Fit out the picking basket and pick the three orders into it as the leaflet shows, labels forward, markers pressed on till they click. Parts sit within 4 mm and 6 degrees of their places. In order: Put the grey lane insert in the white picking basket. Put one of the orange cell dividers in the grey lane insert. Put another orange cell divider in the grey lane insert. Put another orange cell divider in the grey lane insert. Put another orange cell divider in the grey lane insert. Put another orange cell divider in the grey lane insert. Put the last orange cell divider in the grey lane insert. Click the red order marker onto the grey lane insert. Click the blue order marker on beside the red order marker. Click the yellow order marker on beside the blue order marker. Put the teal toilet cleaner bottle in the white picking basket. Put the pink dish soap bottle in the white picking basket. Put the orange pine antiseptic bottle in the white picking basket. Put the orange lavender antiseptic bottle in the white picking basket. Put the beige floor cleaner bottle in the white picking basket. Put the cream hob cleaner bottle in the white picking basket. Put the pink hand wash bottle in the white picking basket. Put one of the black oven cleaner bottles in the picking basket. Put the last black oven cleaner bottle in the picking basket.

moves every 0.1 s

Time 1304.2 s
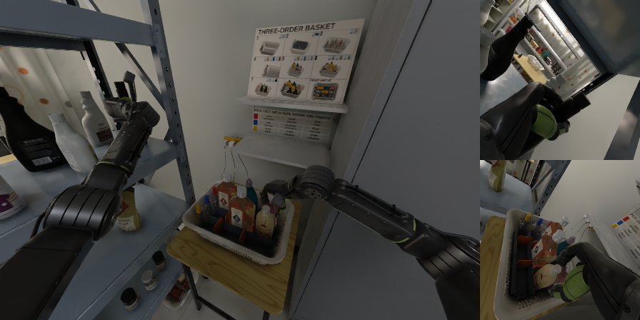C530 R530605348496600508448491585049t515515624i524579625m506579625r490540566l479539560e609583290 L393528409472500596596500528031t515476624i520430625m504429625r487428622l472429609e431559300 E493530

L499492497l500502500
L500488497
L500484497501500500500
L500486496i500517495m501508497l501503500
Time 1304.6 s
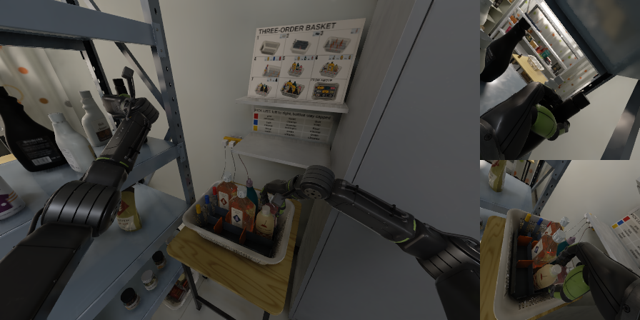C530 R530605348496600508448491585049t515515624i524579625m506579625r490540566l479539560e610583290 L392525409472500596596500528031t515476624i520430626m503429625r488429622l472429609e432555300 E493530

L501491496
hold
hold
hold
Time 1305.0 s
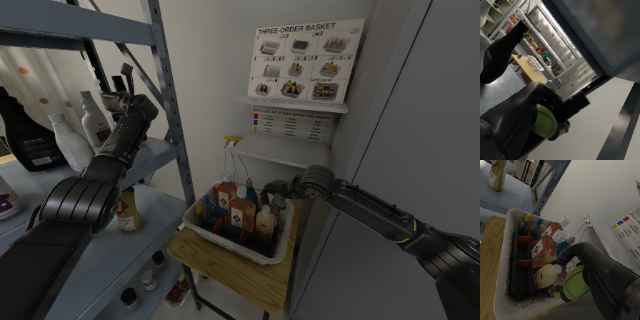C530 R530605348496600508448491585049t515515624i524579625m506579625r490540566l479539560e610583290 L393523409472500596596500528031t515476624i520430625m504430625r488429622l473430610e432554300 E493530

L506497486
L512496476
L515497468
L520496460e489535494
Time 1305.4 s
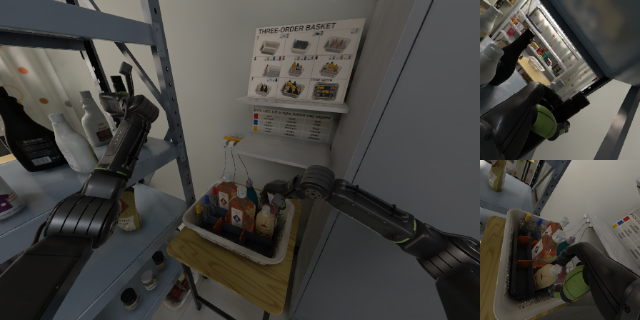C530 R530605348496600508448491585049t515515624i524579625m506579625r490540566l479539560e610583290 L397523400472500596596500528031t515476624i520430625m504430625r488429622l473431610e429566299 E493530

L523497454e489533492
L525497452e490528491
L526496452e492521492
L526497452e496518494
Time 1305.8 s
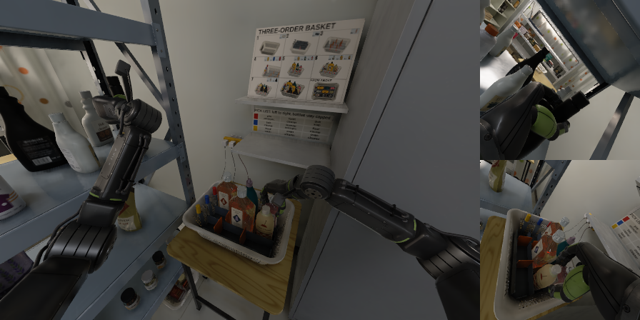C530 R530605348496600508448491585049t515515624i524579625m506579625r490540566l479539560e610583290 L408522380473500596596500527031t515476624i520430625m504430625r488429622l473431610e424579295 E493530

L526497453e500514496
L528497455e503512497
L531497457500502500500e506509499
L536498461500505500500t501475493r500505499l499502499e509509500
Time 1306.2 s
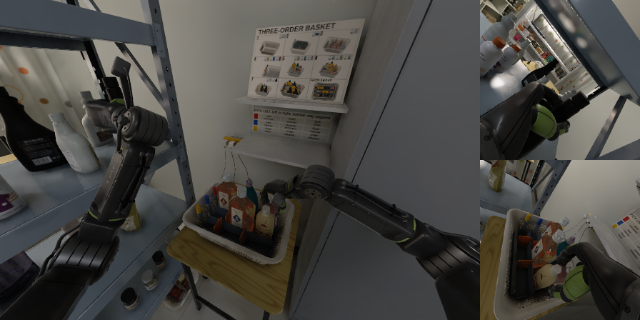C530 R530605348496600508448491585049t515515624i524579625m506579625r490540566l479539560e610583290 L421522361474500597597500526031t515476624i520430625m504430625r488429622l473431610e425584294 E493530

L540499468500508500500e514506502
L544503475500510500500e517507502
L546510484500511500500e518511501
L545516494500512500500e518516498
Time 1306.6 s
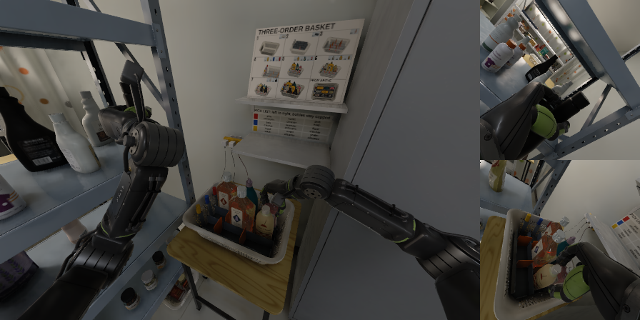C530 R530605348496600508448491585049t515515624i524579625m506579625r490540566l479539560e609583291 L440524350488500599599500512031t515476624i520431625m504430625r488430622l472431609e431588295 E493530

L539519500500512500500e515519495
L530516501501510500500e510516495
L520511500500507500500e506511496
L508504499e503505498
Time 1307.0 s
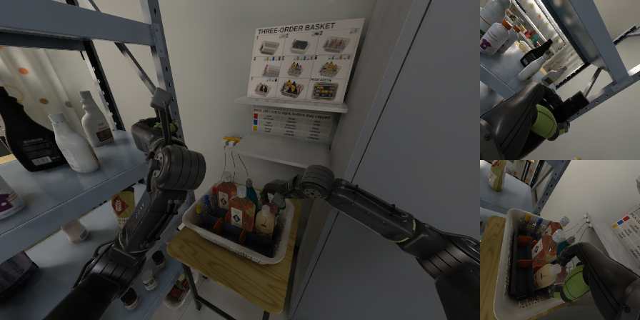C530 R530605348496600508448491585049t515515624i524579625m506579625r490540566l479539560e609583290 L454532351503500600600500497031t514476624i520431625m504430625r488430622l472431609e436594293 E493530

Le500501500
hold
hold
hold
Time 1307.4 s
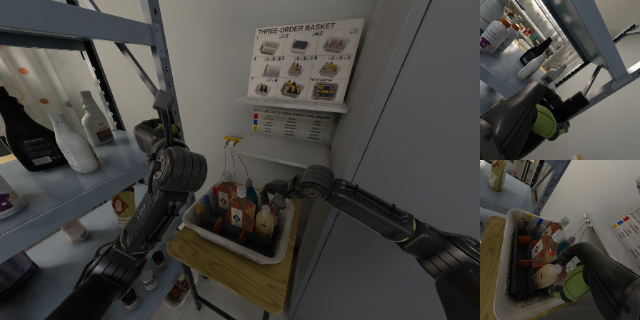C530 R530605348496600508448491585049t515515624i524579625m506579625r490540566l479539560e609583291 L455532351503500600600500497031t514476624i520431625m504430625r488430622l472431609e437594293 E493530

hold
L499497499
hold
hold
